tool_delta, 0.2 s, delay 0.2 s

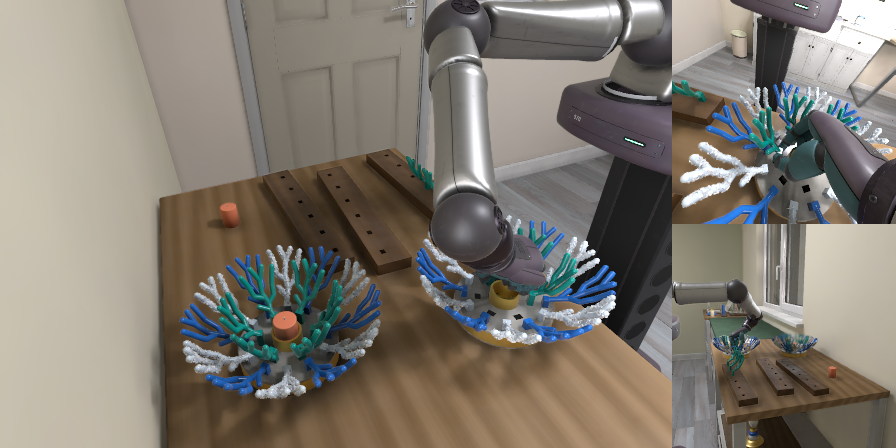R 221 464 506, -7 92 38, 97 -1 23, 0, tips 18 36 123, 16 56 125, 6 45 62, -10 43 56, -22 42 51. Base. Camera 508, -3 57 82, 100 6 0

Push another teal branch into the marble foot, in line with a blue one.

R499500499500499500503t500498500i500502500m500500500r500499499l500500500 B500500500
